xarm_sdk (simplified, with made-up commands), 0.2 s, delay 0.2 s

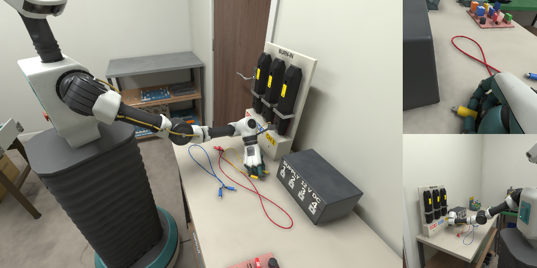R 477 -579 -2, 21 -43 -88, -90 -44 0, 1, tips 17 35 105, 19 57 108, 7 44 64, -9 40 57, -21 41 52. Base. Camera -114 -837 660, 54 60 -59, 72 -69 -3
arm.set_servo_cartesian([477.5, -579.0, -1.8, 179.9, -28.5, -63.6])
arm.set_gripper_position(9)
arm.move_thumb(17.2, 34.6, 105.4)
arm.move_index(19.5, 57.3, 108.2)
arm.move_middle(6.7, 43.9, 63.9)
arm.move_ring(-9.5, 40.5, 57.3)
arm.move_little(-21.4, 40.7, 52.0)
base.move(0.0, 0.0, 0.0)

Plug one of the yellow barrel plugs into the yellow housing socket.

arm.set_servo_cartesian([479.4, -576.1, 22.3, 181.8, -28.3, -61.0])
arm.set_gripper_position(0)
arm.move_thumb(18.5, 39.8, 102.8)
arm.move_index(20.4, 49.6, 103.8)
arm.move_middle(6.7, 44.9, 62.4)
arm.move_ring(-10.0, 41.3, 56.3)
arm.move_little(-21.3, 41.5, 51.0)
